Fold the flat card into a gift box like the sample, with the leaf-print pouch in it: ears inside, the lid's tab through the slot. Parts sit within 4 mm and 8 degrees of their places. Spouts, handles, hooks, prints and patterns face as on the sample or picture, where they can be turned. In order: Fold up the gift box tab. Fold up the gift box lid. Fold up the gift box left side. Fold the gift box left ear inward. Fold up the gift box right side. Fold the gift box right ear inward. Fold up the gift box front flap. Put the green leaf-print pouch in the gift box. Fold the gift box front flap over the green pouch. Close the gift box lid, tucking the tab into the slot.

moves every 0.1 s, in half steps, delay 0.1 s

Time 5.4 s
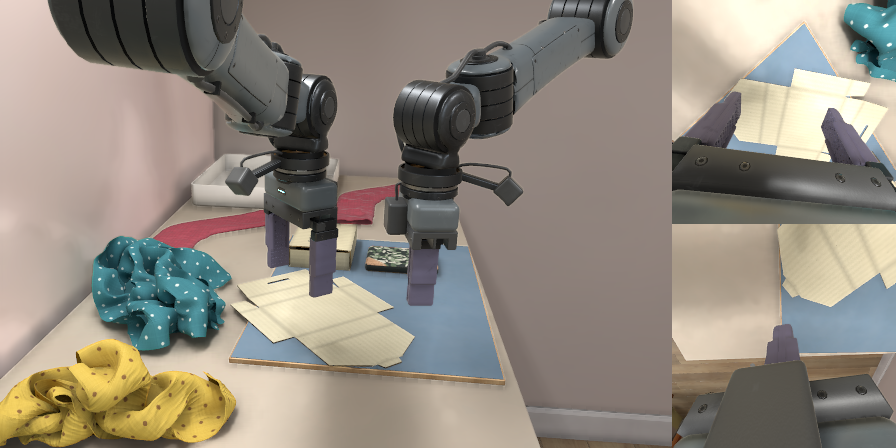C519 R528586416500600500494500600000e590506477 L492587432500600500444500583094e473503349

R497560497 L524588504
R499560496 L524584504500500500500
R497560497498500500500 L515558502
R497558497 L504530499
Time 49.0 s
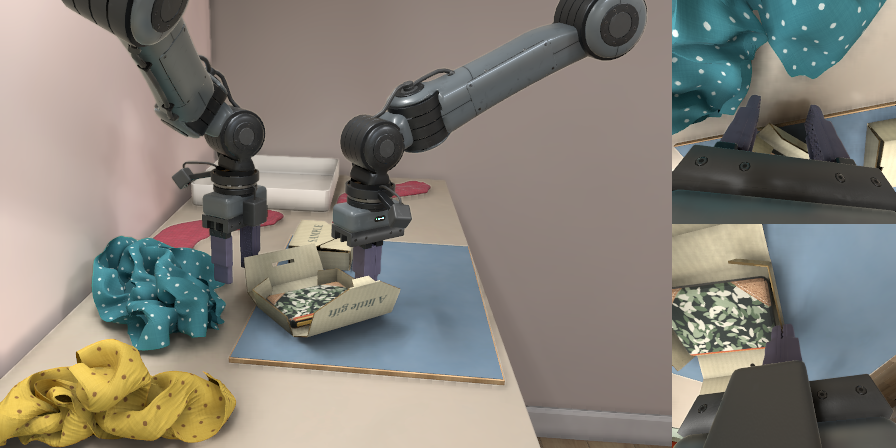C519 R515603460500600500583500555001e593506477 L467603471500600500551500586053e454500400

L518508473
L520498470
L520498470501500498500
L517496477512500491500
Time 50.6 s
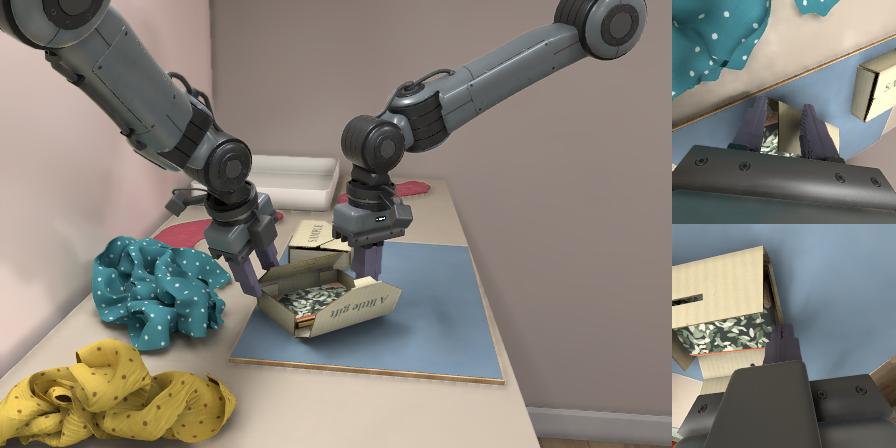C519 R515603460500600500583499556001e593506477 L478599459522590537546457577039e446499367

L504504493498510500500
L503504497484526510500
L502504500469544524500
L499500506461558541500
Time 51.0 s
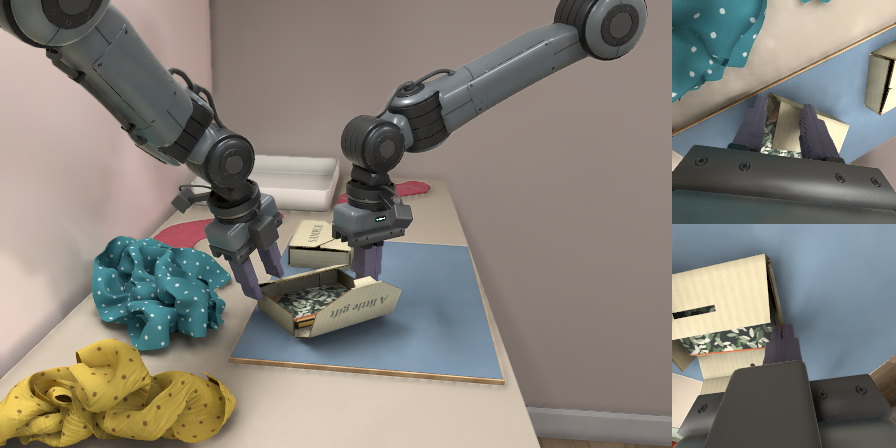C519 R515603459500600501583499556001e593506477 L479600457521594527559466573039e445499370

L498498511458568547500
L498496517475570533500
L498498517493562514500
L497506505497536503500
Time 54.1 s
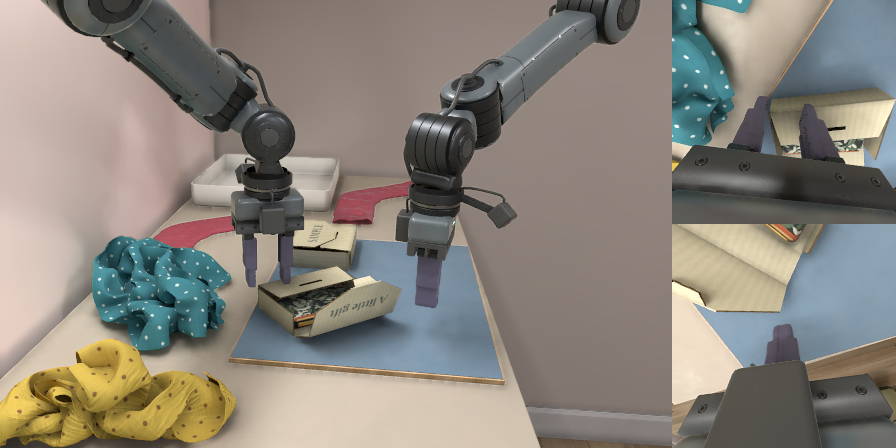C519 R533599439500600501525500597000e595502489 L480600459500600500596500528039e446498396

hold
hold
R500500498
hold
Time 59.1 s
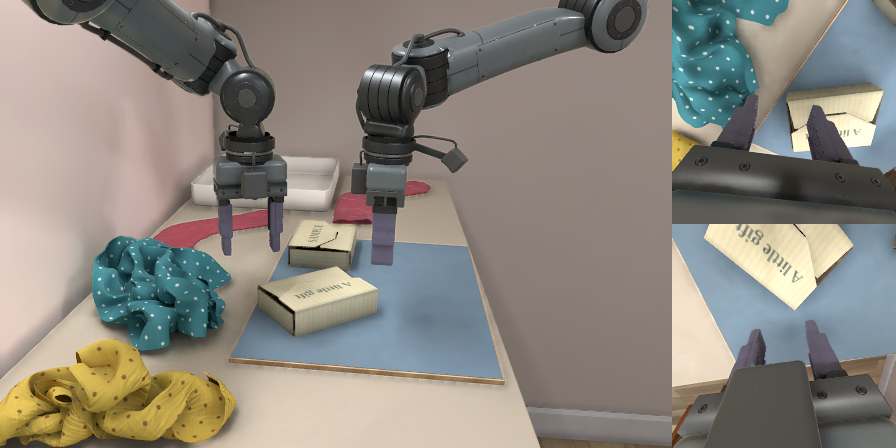C519 R521583450500600500510500599057e598503483 L472585459500600500596500528065e440495393

R523476501 L475476498
R508494498 L493494498
R502500501502500500500
hold
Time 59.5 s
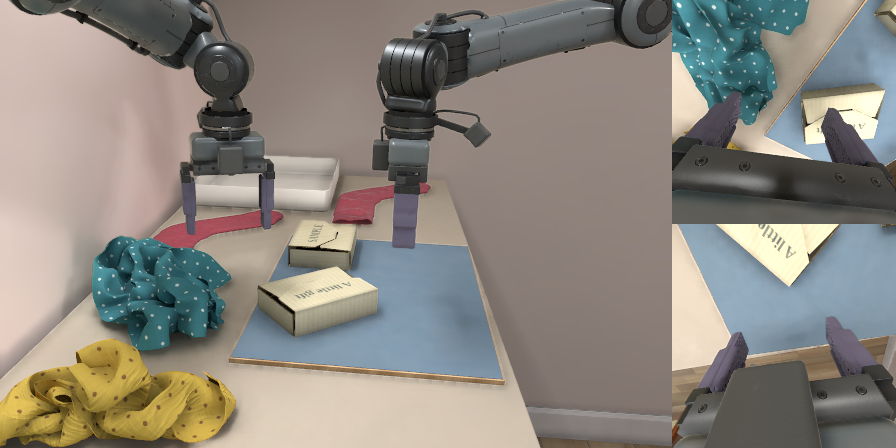C519 R526577450500600499511501599094e605501479 L466579459500600500596500528094e437493391

hold
hold
hold
hold
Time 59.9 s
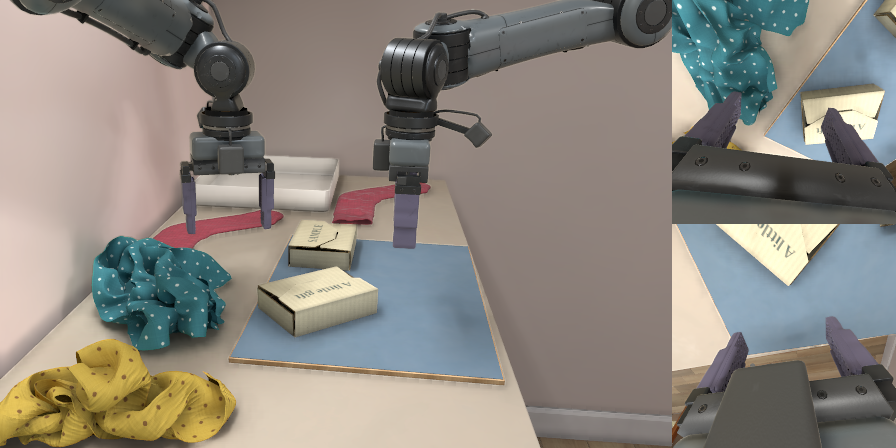C519 R527577450500600500511500599094e605501479 L466579459500600500596500528094e437493391

hold
hold
hold
hold
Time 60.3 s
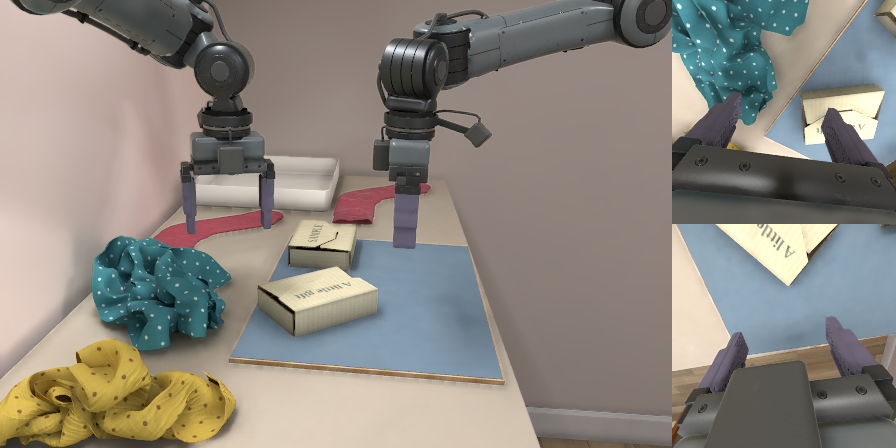C519 R527577450500600500511500599094e605501479 L466579459500600500596500528094e437493391

hold
hold
hold
hold
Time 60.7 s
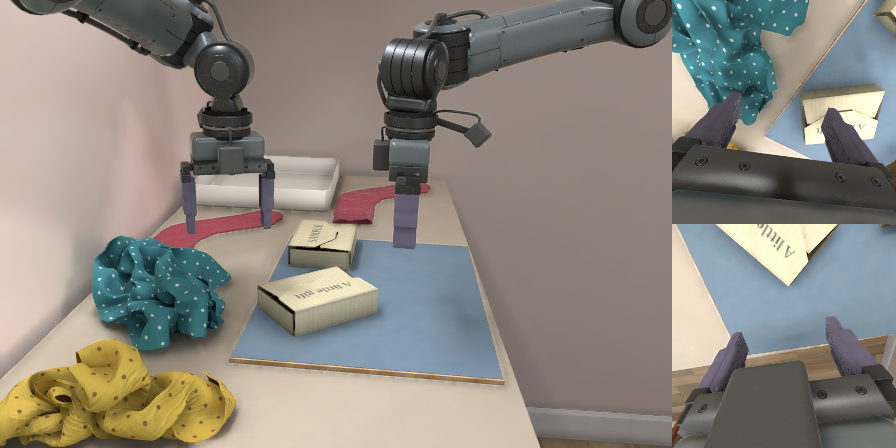C519 R527577450500600500511500599094e605501479 L466579459500600500596500528094e437493391

done
